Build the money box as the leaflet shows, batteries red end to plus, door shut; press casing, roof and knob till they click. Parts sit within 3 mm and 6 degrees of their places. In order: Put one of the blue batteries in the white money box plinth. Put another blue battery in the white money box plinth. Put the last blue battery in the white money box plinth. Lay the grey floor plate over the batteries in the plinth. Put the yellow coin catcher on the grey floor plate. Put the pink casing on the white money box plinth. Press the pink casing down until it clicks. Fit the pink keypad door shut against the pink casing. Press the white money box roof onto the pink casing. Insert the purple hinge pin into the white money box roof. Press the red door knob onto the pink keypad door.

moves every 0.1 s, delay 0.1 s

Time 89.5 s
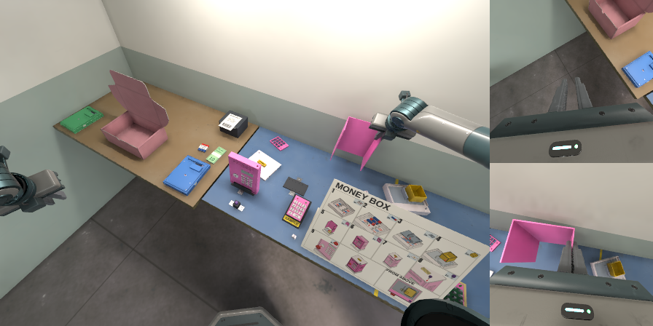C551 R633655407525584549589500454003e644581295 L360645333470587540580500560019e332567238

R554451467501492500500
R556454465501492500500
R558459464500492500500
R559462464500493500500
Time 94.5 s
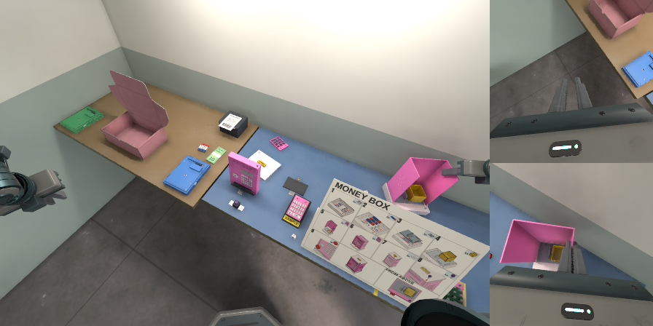C551 R688670374507584554599500488003e659569269 L360645334470587540580500560019e332567239

hold
hold
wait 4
R499498499500500500517
hold
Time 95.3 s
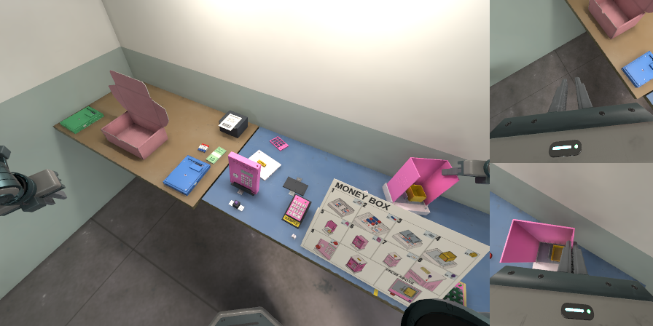C551 R688670374506584554599500489003e659569269 L360644334470587540580500560019e332567239

hold
hold
hold
R499496499
R497491499
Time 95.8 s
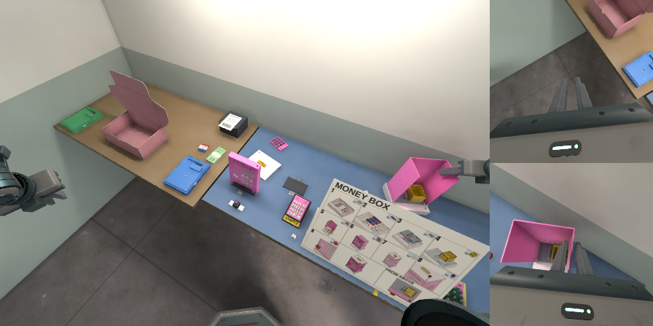C551 R688670374506584554599500488020e659569269 L360644334470587540580500560019e332567239

R496480499500500500503
R494471499500500500516
R491465499499499500500
R487464498498499500528
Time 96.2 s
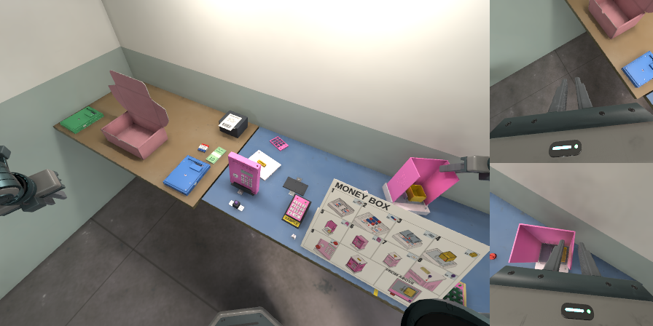C551 R687664374506584554599500488036e660567267 L360644334470587540580500560019e332567239

R482470498497499500500
R479478498497500500530
R476488498496500501500
R475494497497500501521
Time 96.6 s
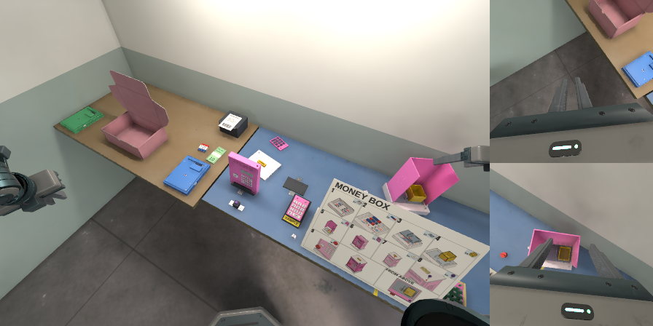C551 R682655374506585552599499489094e661561264 L360645334470587540580500560019e332567239

R476501497497500501500
R477506497497499501505
R481510498497499501500
R485512498
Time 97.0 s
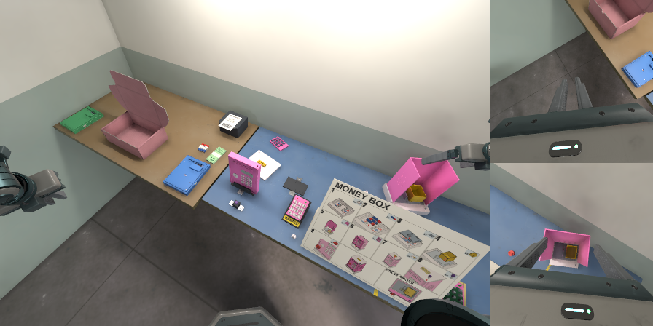C551 R674656374505587548599500489119e661561264 L360645334470587540580500560019e332567239

R491510498
R495508498499500500500
R498507499
R499508499
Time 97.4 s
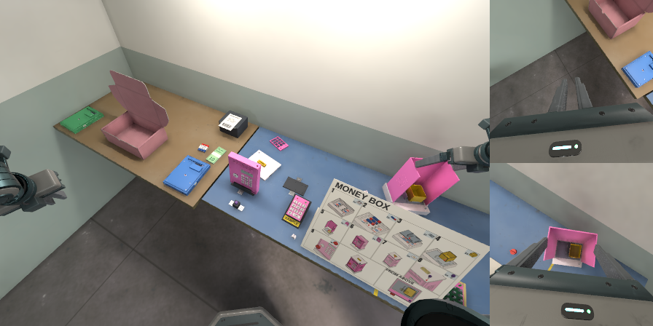C551 R671659374505588547599500490119e661562265 L360645334470587540580500560019e332567239

R500509500
R500509500
R500513500
R500516500
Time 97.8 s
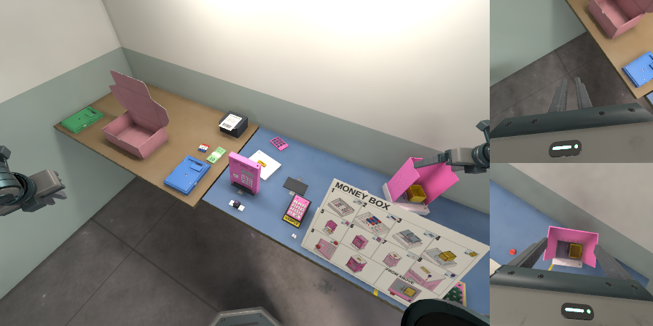C551 R672660374505588547599500490119e661563267 L360645334470587540580500560019e333567240

R501517500
R501518500
hold
hold
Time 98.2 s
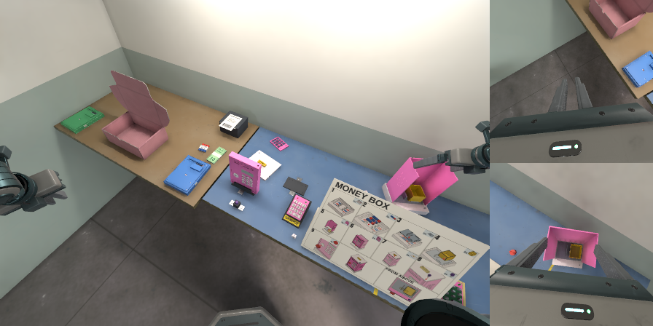C551 R672661375504588548599501490119e661564268 L361645334471587540580500560019e333568241

hold
R500515500
R500510499
R499502499
R496492499
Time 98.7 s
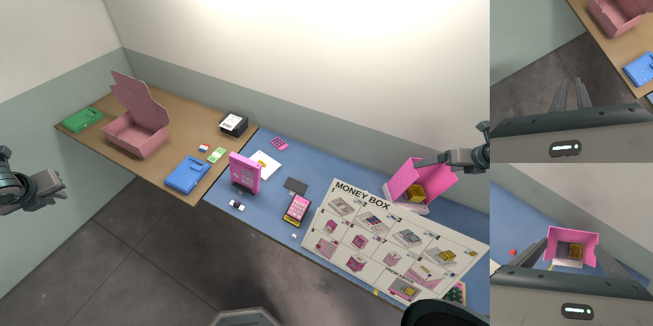C551 R672661375504588548599501490119e661564268 L361645334470587540580500560019e333568241

R487480500499499499500
R474468501499498498500
R457463501498495497500
R441467502496492496500
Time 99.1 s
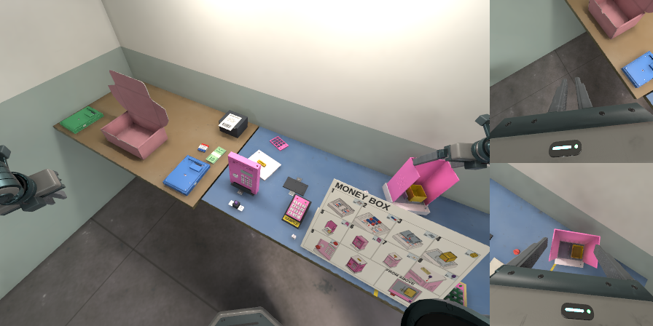C551 R666655374505588546600499491119e661561264 L360644333470587540580500560019e332567239

R430476504494489496500
R424483506493487495493
R421490506492486495500
R419492506492485495485e487514536
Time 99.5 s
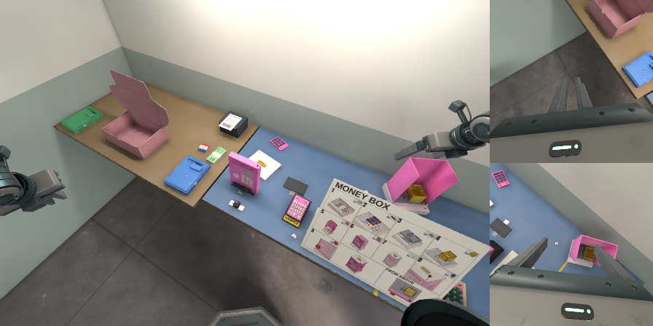C551 R644647376504591541600494503112e661561268 L360644334470587540580500560019e332567239

R418495505492485495500
R418495505493485495493
R418497505493485495500
R418498505493485496492
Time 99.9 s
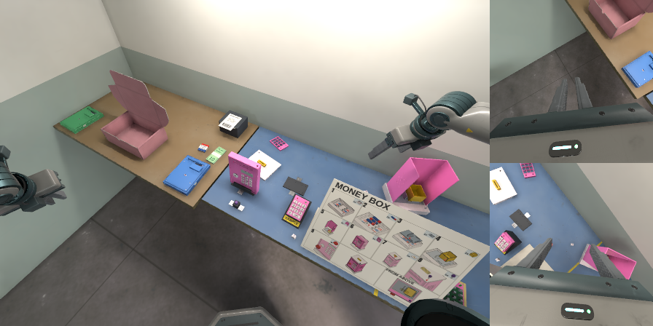C551 R618646378504594534597489520097e656566279 L360644333470587540580500560019e332567239

R418500505492485496500
R418501505492485497493
R418502505492484497500e458515556
R419502505493484497492
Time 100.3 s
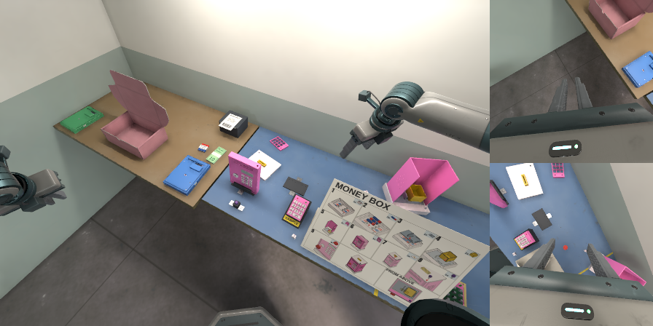C551 R591646380503596526592487538082e646573296 L360644333470587540580500560019e332567239

R419503505493484497500
R419504505493484498493
R419505505493484498500
R419506505493484498493
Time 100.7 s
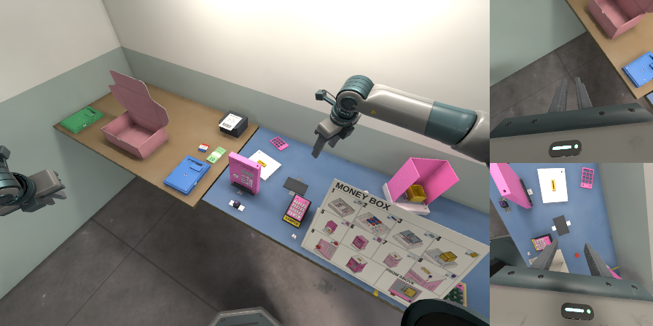C551 R565647383502598519583488555067e631578313 L360645333470587540580500560019e332567239

R419507505493484499500
R419508505493485499497
R420510505493485499500
R420511505493484500500
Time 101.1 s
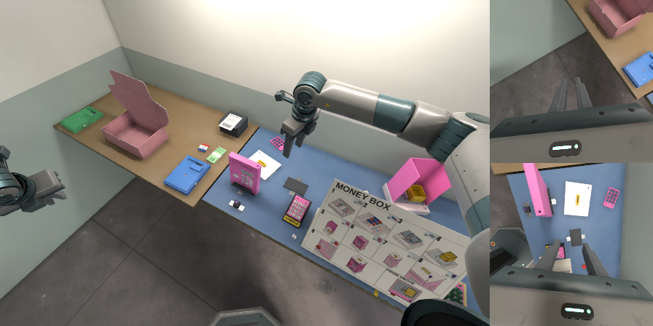C551 R538650385501599510572492569057e611581328 L360645333470587540580500560019e333567238

R421515505494484500500
R424518504494485500500
R432522503496488500500
R443523503497491501500
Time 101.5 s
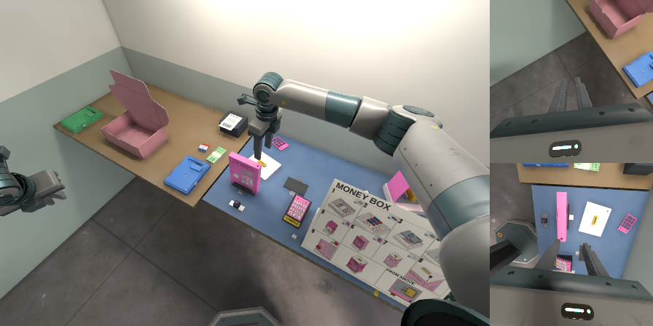C551 R513655387501600502558498581057e587584338 L360645333470587540580500560019e333567238

R460521502499494501500
R476517501
R489510500
hold
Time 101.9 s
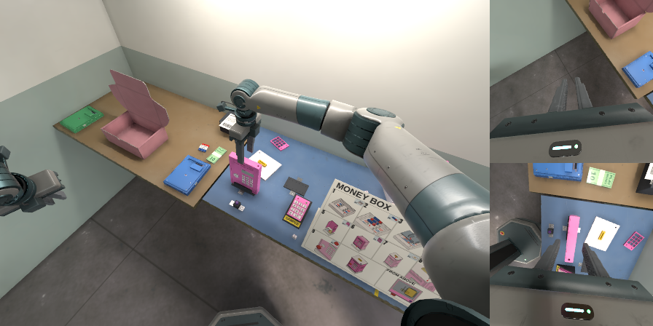C551 R500662388500600500553500585057e571587340 L361645333470587540580500560019e333567238

R499501500500500501500
hold
hold
R501499499500500500500
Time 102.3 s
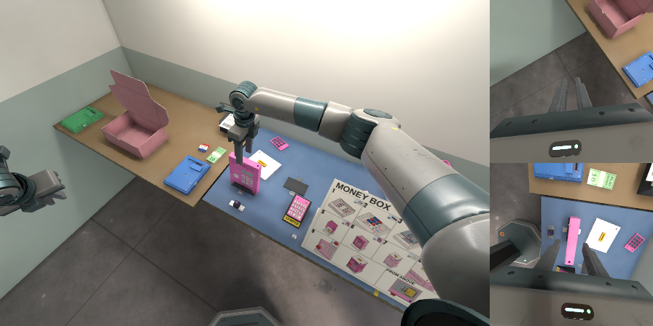C551 R498663388500600500553500585057e569588340 L361645333470587540580500560019e333567238

hold
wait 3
R503499498
R504499498
hold
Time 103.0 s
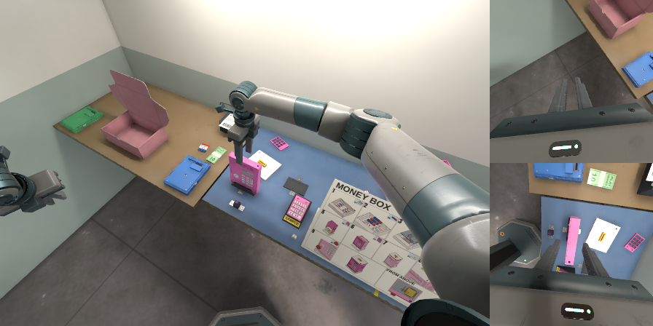C551 R499663388500600500553500585057e569588340 L361645333470587540580500560019e333567238

hold
hold
hold
R501504499
R501510499
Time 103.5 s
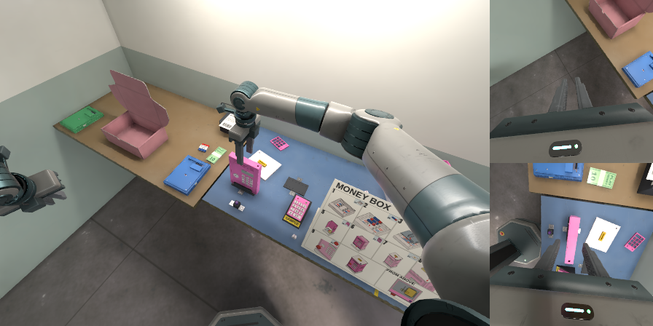C551 R499663388500600500553500585057e570588340 L361645333470587540580500560019e333567238

R501520499500499500500
R501528499500498500500
R502530499
R502528500
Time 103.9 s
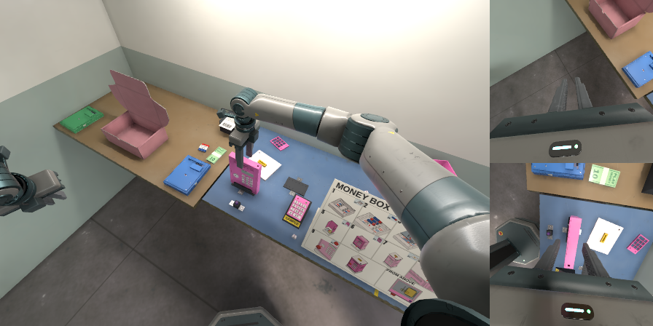C551 R499670388500600499552501586057e569590339 L361645333470587540580500560019e333567238

R502519499
R501512499
R501505499
hold
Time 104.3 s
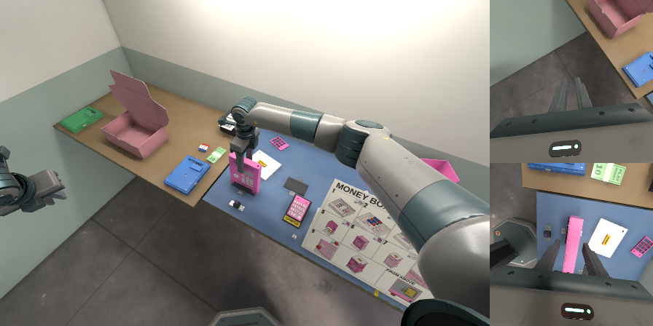C551 R499676388500600500551500586057e567594338 L361645333470587540580500560019e333567238

hold
R501499499501500500460
R501499499500500500460
R501499499500500500471
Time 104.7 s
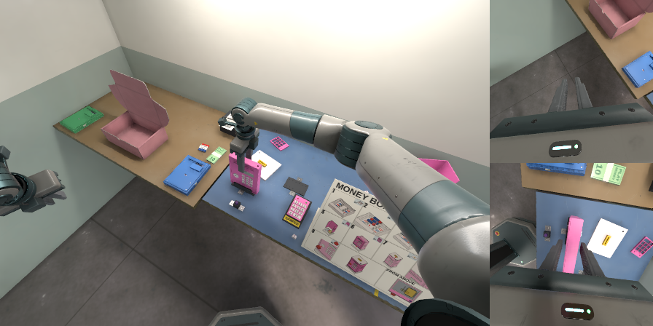C551 R499677388500600500551500586030e567594338 L361645333470587540580500560019e333567238

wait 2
R501497499
R501495499
R501490499
R501484499
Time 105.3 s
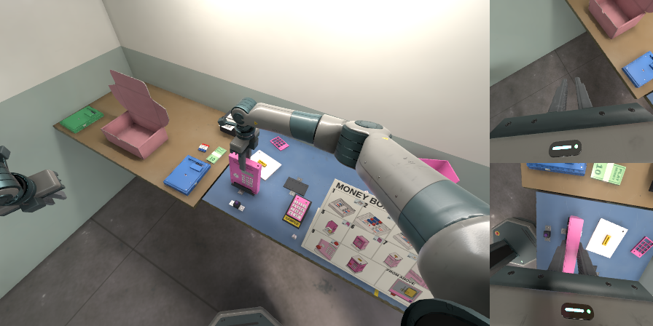C551 R499676388500600500551500586025e567594338 L361645333470587540580500560019e333567238

R501479499
R501475499
R501477499
R502482499
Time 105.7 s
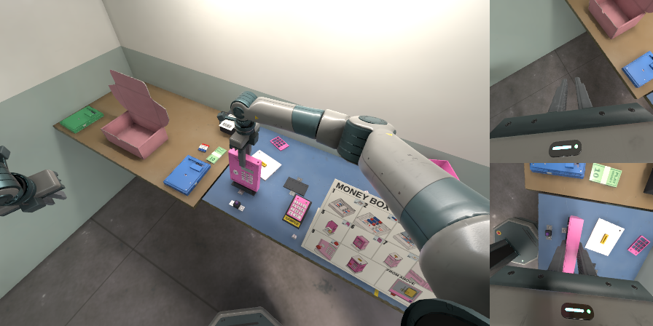C551 R499670388500600500551500586025e568592339 L361645333470587540580500560019e333567238

R502488499
hold
hold
hold
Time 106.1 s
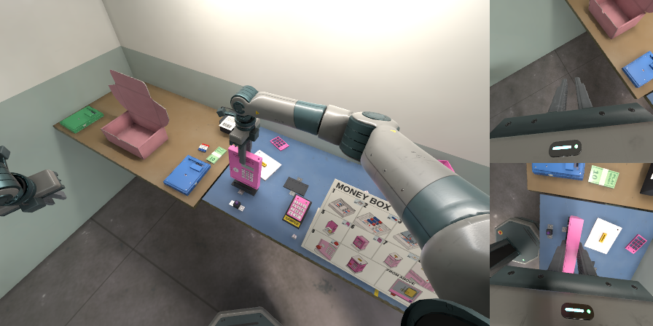C551 R500667388500600500551500586025e569589339 L361645333470587540580500560019e333567238

R501499498
hold
R501496498
R502490498
R504477496500499500500
R507462493
R512448488500498500500
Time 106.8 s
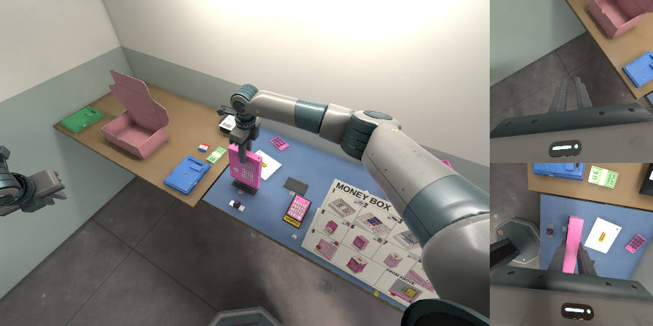C551 R500664388500600500551500586025e570588340 L361645333470587540580500560019e333567238

R518436484500497500500
R526432481500497500500
R534431478500496500500
R542435475499496500500
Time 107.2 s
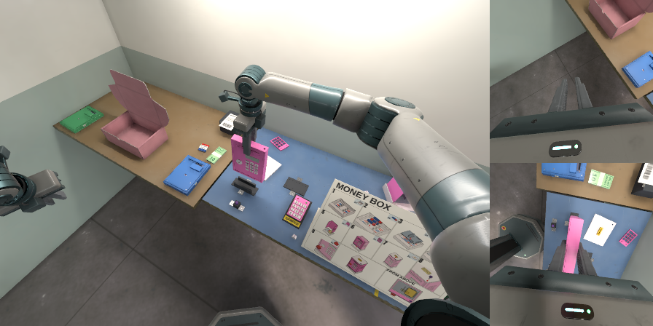C551 R504646384500600501549499587025e579580341 L361645333470587540580500560019e333567238

R548438474499496500500
R553443473499496500500
R558448473499496500500e554469484
R562454472499495500500e558465479
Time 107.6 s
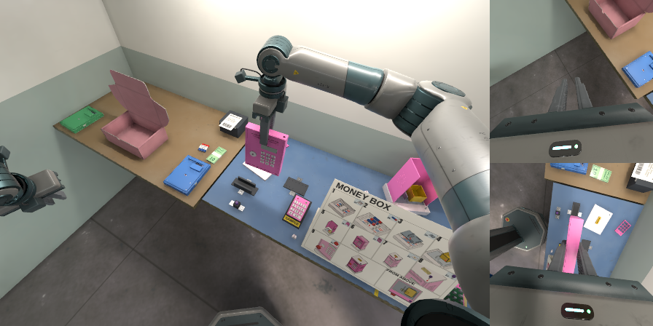C551 R518626376500600501545500589025e595570339 L361645333470587540580500560019e333567238

R565457472499496500500e560464474
R568462473500496500500
R571466473500496500500
R573471475499496500500
